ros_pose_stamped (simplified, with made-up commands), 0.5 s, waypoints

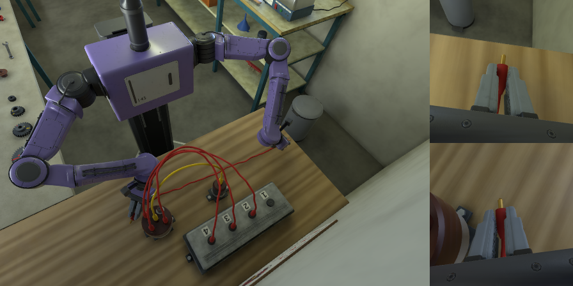R 435 -267 52, 41 -57 -71, -81 -59 0, 15. L 471 468 52, 4 70 -71, 100 -5 1, 14. Base. Camera 775 -194 988, -42 33 -85, 53 85 7
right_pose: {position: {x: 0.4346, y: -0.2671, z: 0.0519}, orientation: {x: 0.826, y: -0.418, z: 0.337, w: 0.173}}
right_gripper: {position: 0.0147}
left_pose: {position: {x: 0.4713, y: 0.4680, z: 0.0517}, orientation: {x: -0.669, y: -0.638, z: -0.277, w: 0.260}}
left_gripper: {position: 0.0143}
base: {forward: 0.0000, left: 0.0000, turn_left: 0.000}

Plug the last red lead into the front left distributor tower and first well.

right_pose: {position: {x: 0.4180, y: -0.2605, z: 0.1420}, orientation: {x: 0.774, y: -0.595, z: 0.217, w: 0.029}}
right_gripper: {position: 0.0000}
left_pose: {position: {x: 0.5094, y: 0.4131, z: 0.1693}, orientation: {x: -0.646, y: -0.741, z: -0.157, w: 0.096}}
left_gripper: {position: 0.0000}
base: {forward: -0.0001, left: 0.0000, turn_left: 0.000}
